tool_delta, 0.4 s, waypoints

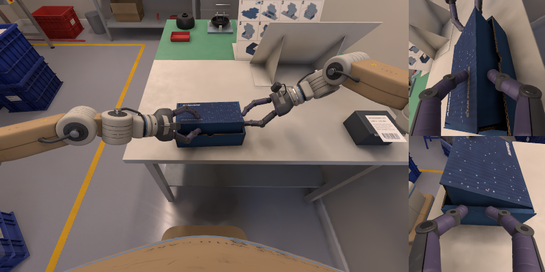R 147 451 398, -82 57 -5, -6 0 100, 26, tips 0 -22 147, 0 20 147. L -25 427 354, 76 47 44, 4 65 -76, 27, tips 0 24 145, 0 -20 146. Base. Head 0 54. Camera 1340, 0 81 58, 100 0 0

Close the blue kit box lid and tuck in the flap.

R498499503500499500498t500502499i500501501 L502509499475500467501t500501500i500500500 B500500500 E499500
